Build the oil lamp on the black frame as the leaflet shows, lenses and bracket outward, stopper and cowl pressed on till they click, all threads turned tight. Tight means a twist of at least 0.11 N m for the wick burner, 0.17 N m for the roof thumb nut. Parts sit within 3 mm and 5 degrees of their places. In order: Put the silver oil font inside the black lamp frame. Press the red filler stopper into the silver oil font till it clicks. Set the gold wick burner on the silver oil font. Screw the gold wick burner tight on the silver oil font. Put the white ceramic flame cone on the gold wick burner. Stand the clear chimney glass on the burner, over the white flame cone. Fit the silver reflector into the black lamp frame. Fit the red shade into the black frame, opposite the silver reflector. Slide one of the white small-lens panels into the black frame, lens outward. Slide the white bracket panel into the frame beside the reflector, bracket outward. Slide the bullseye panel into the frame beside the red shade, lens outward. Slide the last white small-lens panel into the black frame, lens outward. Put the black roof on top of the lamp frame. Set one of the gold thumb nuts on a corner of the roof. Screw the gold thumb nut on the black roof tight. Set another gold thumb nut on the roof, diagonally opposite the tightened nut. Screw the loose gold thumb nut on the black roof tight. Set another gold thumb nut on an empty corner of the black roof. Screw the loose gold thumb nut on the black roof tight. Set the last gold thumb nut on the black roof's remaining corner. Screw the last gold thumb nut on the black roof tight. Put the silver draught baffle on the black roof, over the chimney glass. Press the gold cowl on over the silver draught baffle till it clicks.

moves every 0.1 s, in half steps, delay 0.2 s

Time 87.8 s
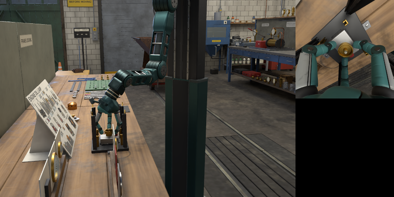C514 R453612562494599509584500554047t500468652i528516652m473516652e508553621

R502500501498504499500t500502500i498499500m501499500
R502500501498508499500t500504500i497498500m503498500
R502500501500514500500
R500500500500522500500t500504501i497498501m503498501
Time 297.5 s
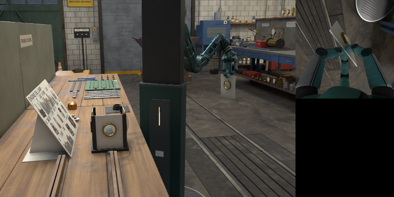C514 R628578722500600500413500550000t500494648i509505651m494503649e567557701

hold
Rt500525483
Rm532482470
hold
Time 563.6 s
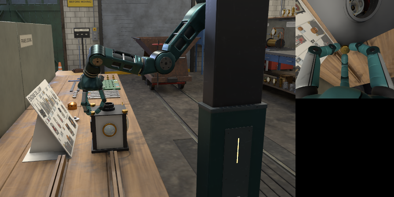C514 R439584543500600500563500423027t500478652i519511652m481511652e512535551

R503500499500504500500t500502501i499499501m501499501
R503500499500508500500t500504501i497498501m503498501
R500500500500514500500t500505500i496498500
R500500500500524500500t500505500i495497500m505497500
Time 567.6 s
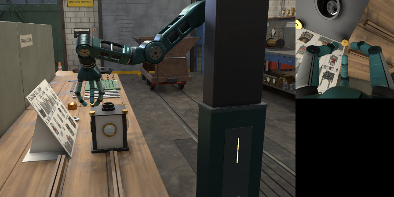C514 R439572543500600500515500401035t500474652i522513652m478513653e504526548

R500468500502452501500
R500482500500472500500
R500496500500490500500
hold
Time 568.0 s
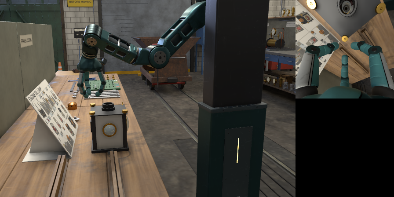C514 R439564543500600500552501414035t500474652i523513652m478513653e507530549

hold
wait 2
R502502501
hold
hold
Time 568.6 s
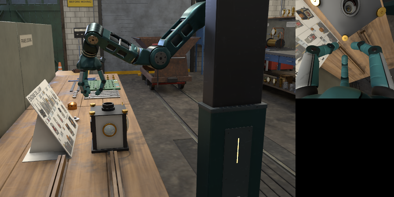C514 R439564543500600501553501415035t500474652i523513652m478513653e507530549

R500500500
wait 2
B502500500
B507500499
B515500498
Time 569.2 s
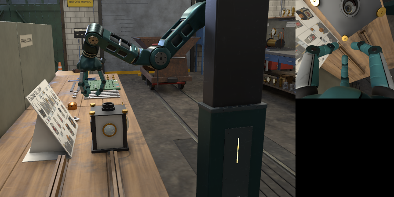C514 R439564543500600501553501415035t500474652i523513652m478513653e507530549

B523500497
R499500508498500499500 B531500497
B538500496
B545500495
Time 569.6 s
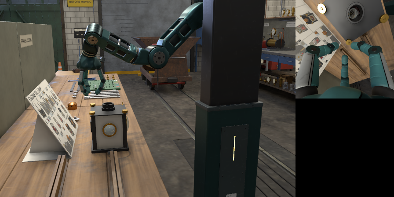C514 R437564553500600501553501415035t500474652i523513652m478513653e504530559

B551500494
B556500494
B560500493
B564499492
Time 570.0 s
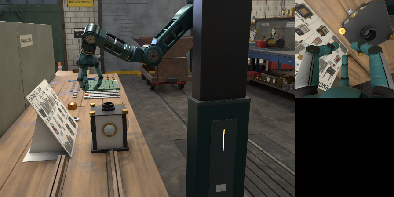C514 R431564576500600500551500414035t500474652i523513652m478513653e499530581

B567499491
B569499493
R500500500 B570500494
B570500494
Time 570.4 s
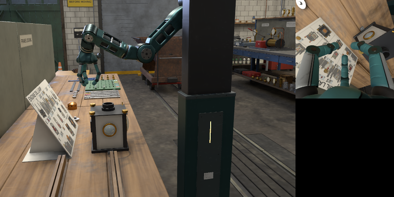C514 R424564608500600500549500413035t500474652i523513652m478513653e491530611

B570499492
B568499491
B566500494
B562500495
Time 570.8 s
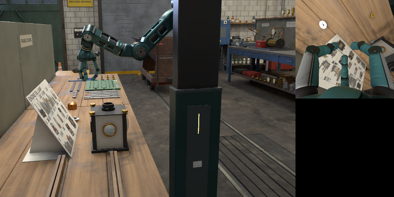C514 R417564641500600500547500412035t500474652i523513652m478513653e485530642

B557499493
B552499493
B547500496
B540500497
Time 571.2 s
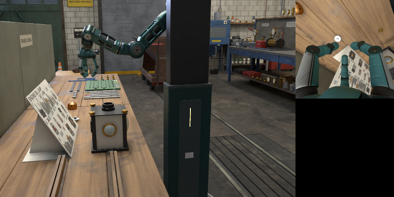C514 R412564669500600500545500411035t500474652i523513652m478513653e480530669

B533500496
R502500496 B526500497
B519500498
B510500498
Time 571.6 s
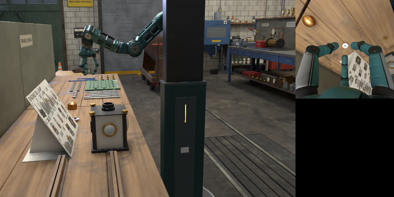C514 R409564686500600500544500410035t500474652i523513652m478513653e477530684

B503500501
B500500510
B500500523
B500500536
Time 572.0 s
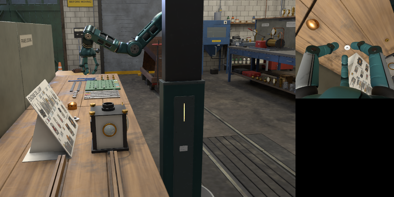C514 R409564687500600500545500411035t500474652i523513652m478513653e476530686

R500500500 B500500548
B500500557
R499500497 B500500565
B500500571
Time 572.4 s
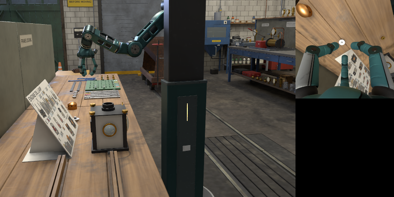C514 R409564669500600500557500418035t500474652i523513652m478513653e476530677

B500500575
B500500575
R502500501 B500500573
B500500569
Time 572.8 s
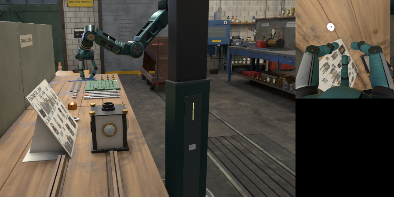C514 R415564640500600500574500433035t500474652i523513652m478513653e479530663

B500500562
B500500554
R499498502 B500500544
B500500532
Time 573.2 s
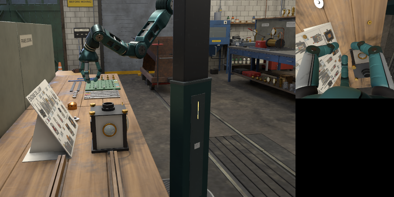C514 R426564617500600500585500448035t500474652i523513652m478513653e484530652

R498500504 B500500518
hold
R498500504
hold
